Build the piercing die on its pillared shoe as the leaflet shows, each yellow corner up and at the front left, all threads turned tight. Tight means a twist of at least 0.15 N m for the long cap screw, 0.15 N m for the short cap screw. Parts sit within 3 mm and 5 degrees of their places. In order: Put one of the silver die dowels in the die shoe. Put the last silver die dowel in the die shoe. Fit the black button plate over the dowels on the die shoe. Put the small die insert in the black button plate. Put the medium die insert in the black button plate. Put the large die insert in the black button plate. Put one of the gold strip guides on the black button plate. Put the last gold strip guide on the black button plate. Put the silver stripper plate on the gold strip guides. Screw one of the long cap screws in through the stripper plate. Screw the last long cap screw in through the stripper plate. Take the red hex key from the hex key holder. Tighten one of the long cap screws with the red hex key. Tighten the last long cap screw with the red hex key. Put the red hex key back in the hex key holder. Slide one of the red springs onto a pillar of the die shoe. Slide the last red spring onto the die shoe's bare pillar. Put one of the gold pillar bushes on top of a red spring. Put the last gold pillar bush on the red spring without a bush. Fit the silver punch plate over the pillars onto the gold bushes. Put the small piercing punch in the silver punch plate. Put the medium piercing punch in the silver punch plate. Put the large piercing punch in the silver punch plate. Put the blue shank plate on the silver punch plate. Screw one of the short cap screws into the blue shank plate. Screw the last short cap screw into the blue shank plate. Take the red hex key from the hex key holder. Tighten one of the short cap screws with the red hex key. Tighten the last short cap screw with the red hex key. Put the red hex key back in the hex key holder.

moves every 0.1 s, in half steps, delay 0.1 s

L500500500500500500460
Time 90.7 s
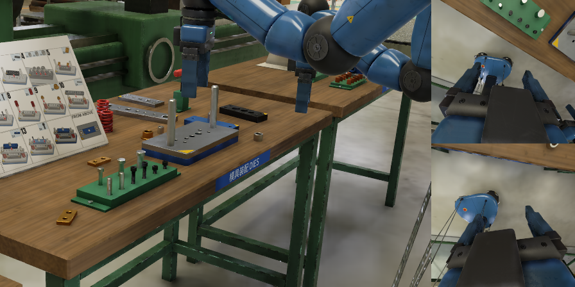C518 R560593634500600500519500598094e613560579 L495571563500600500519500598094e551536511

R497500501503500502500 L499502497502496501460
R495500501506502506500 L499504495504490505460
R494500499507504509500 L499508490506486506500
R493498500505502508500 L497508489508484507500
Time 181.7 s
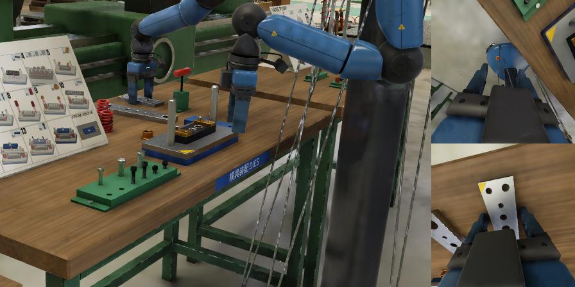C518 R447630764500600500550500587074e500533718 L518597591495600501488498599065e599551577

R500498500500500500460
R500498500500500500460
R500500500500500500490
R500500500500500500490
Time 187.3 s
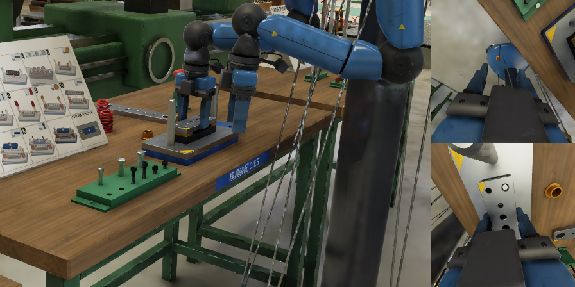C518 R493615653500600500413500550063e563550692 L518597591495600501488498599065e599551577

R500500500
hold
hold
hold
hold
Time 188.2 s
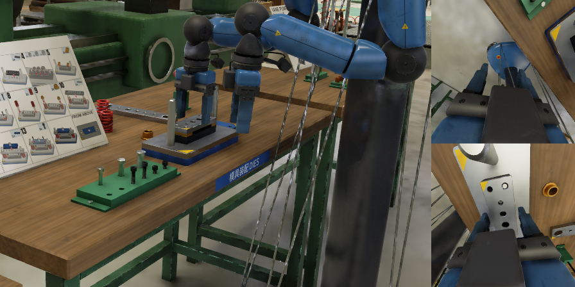C518 R493610653500600500413500550065e563550692 L521596588496600501485499599065e600551577

R484414456501492505500 L529496463499490495500
R477422437501488505500 L522498471499494497500
R470440422500486504500 L514498480499496497500
R466460412500484504500 L506498490
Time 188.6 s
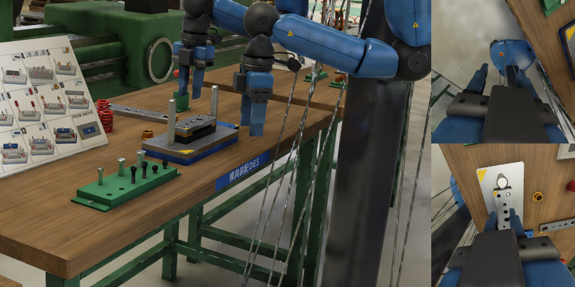C518 R489592642496600501410496544025e555552690 L526595581499600501478499598065e605550580

R466482404501482503500 L500500496
R466498396500480500500
R463506393498478499500 L500500500500498500500
R463512390499476497500
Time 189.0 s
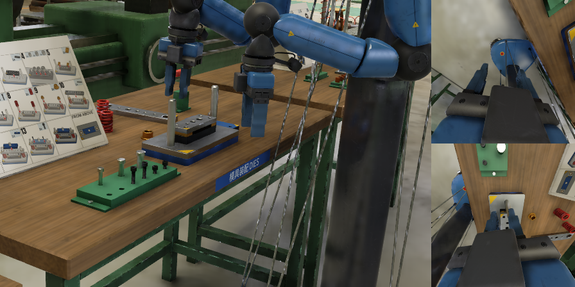C518 R482589620494600501405494531025e540553678 L527595580500600500478500598065e605550580

R464520388499476497500
R462524387499476497500
R463528393499476497500
R465530398498478496500
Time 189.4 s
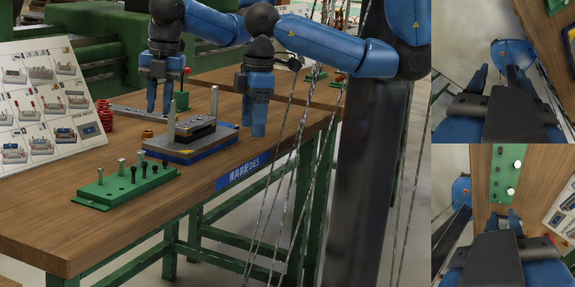C518 R475593599496600501401496515025e526549660 L527595580500600500477500597065e605550580

R468532405498480496500
R471534416498482499500
R478540431498484499500
R482546448498488499500
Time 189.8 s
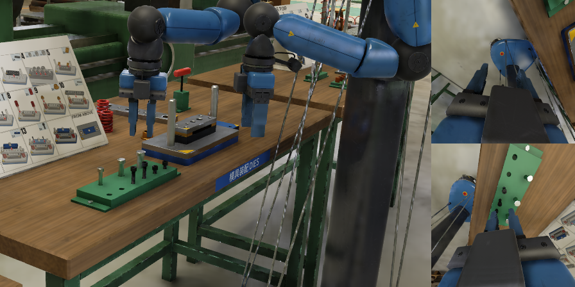C518 R468600577499600500400499500025e515540642 L527595580500600500477500597065e605550580

R489546468498494499500
R493540484
R496528495500498500500
R498516499
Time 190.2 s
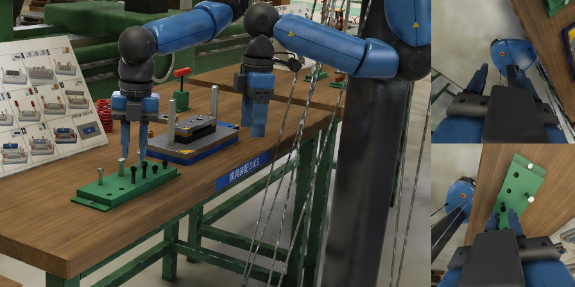C518 R465611569500600500400500494025e509533633 L527595580500600500477500597065e605550580

R500508500
hold
hold
R501512503
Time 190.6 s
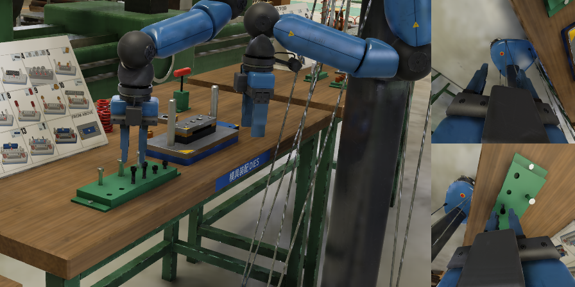C518 R465612569500600500400500493025e509531632 L527595580500600500477500597065e605550580

R502524504
R503526502497500501500
R500522500
R500514500500500500500
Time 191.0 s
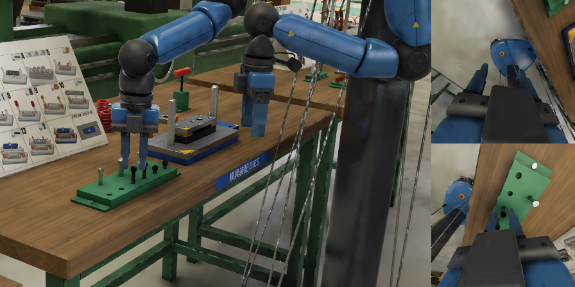C518 R465617569500600499400500493025e508531631 L527595580500600500477500597065e605550580

hold
hold
R502500501500500500475
hold
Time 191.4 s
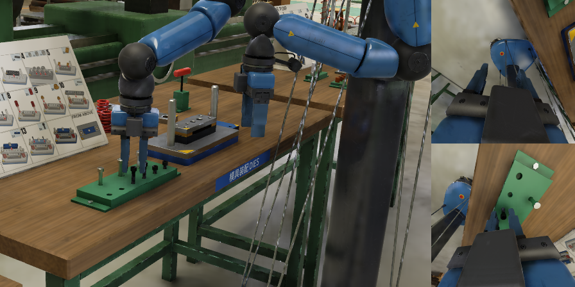C518 R465618569500600500400500493025e508530631 L527595580500600500477500597065e605550580

hold
hold
hold
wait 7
R500472500
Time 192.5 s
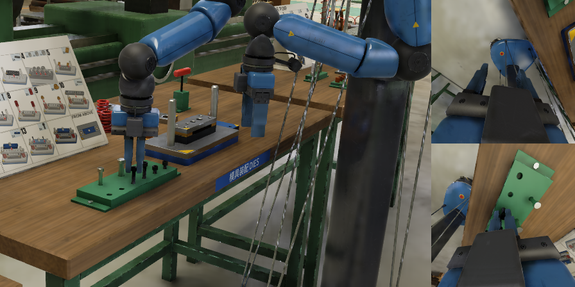C518 R465618569500600500400500493012e508530631 L527595580500600500477500597065e605550580

R500446500
R503436506499496502500
R507438516497490501500
R512444530496476502500
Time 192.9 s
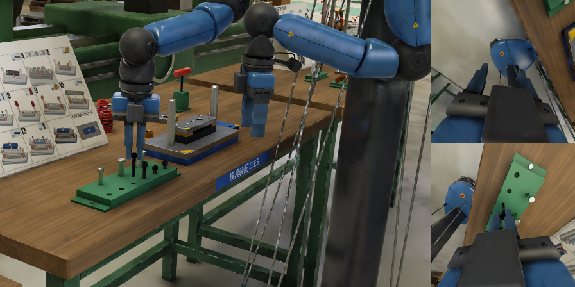C518 R465609569499600499400499492012e511534635 L527595580500600500477500597065e605550580

R518452545498460503500
R524462565501444503500
R533466582501432503500
R539470595502422501500
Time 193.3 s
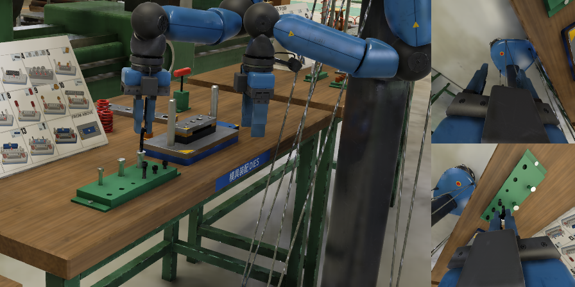C518 R469598579498600496407496464012e517543646 L527595580500600500477500597065e605550580

R544474603504416500500
R546478606504414500500
R545482605504414500500
R542486606503414499500
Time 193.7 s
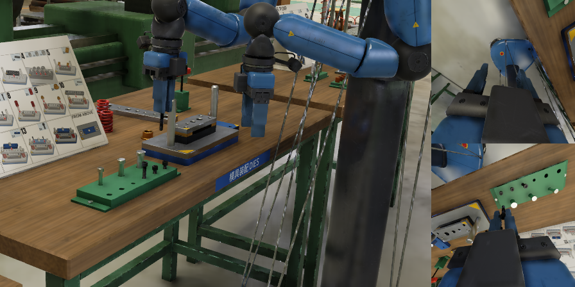C518 R478592601499600496445496417012e528550663 L527595580500600500477500597065e605550580

R540490605503416499500
R533498601504420500500
R526508594504424500500
R517520582503434502500
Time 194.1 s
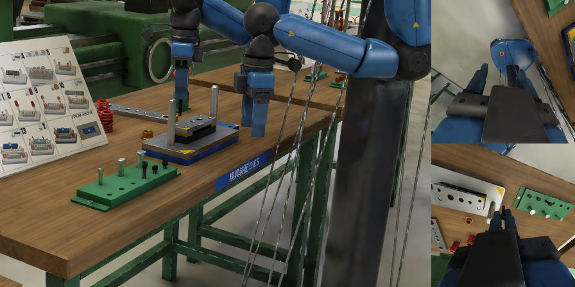C518 R487589623500600498504498400012e541553679 L527595580500600500477500597065e605550580

R511532564503448502500
R505538542502468501500
R501536522500486500500
R499524509
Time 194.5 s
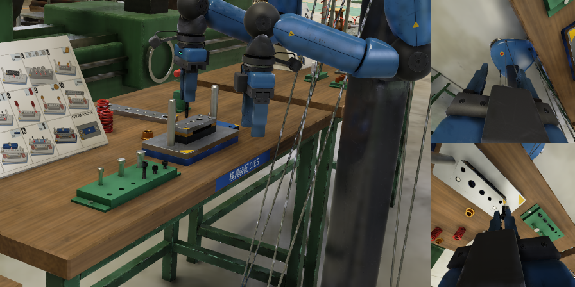C518 R489596638500600499543499409012e551552687 L527595580500600500477500597065e605550580

R499514502
R500506500
hold
R500500500
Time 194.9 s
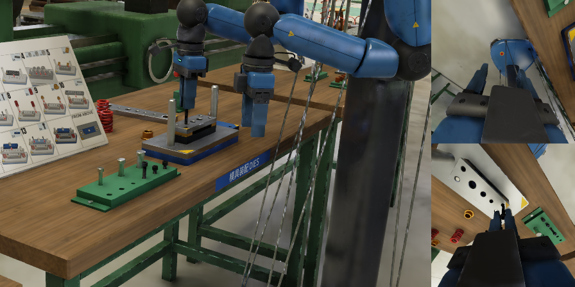C518 R489600639500600499544499410012e552552688 L527595580500600500477500597065e605550580

hold
R500500500
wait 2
R500508500502498501500
R500518500
R500526500
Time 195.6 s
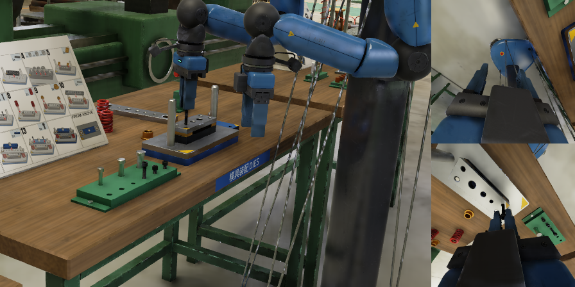C518 R489600639500600500545500410012e552552688 L527595580500600500477500597065e605550580

R498528499
R500532500
R500532500
R500530500
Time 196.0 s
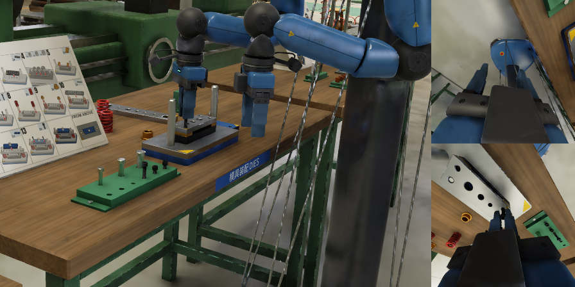C518 R489607639500600500545500411012e552552688 L527595580500600500477500597065e605550580

R500524500
R500514500
hold
hold
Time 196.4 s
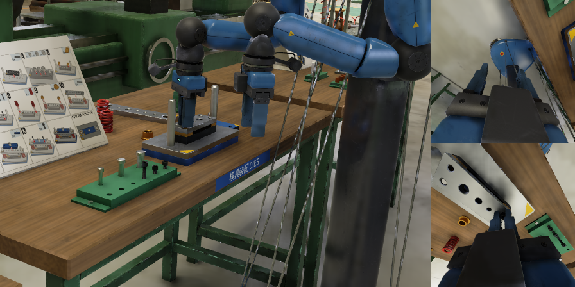C518 R489612639500600500545500411012e552552688 L527595580500600500477500597065e605550580

hold
R500504500500550500500
R500504500500600500500
R500504500500616500500
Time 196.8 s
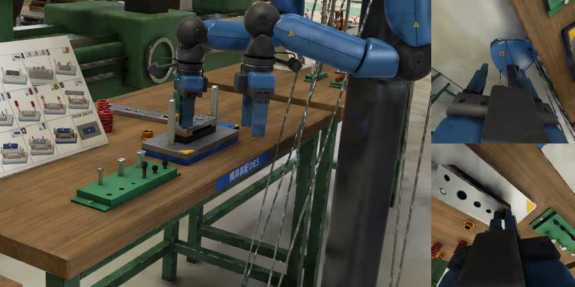C518 R489612639499600500531500405012e552552688 L527595580500600500477500597065e605550580

R500504500500618500500
R500504500500618500500
R500504500500618500500
R502504501500620500500
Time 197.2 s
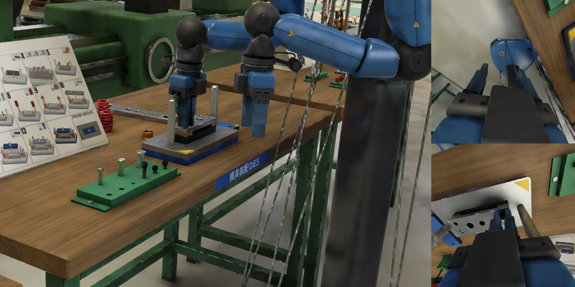C518 R489612639500600501446500416012e552552688 L527595580500600500477500597065e605550580

R502504501500620500500
R502504501500618500500
R502504501500618500500
R503504499500618500500
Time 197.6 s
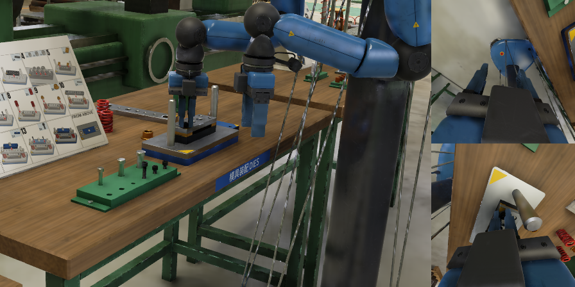C518 R489612639500600500400500501012e552552688 L527595580500600500477500597065e605550580

R503504499500620500500
R503504499500620500500
R503504499500618500500
R503504499500618500500
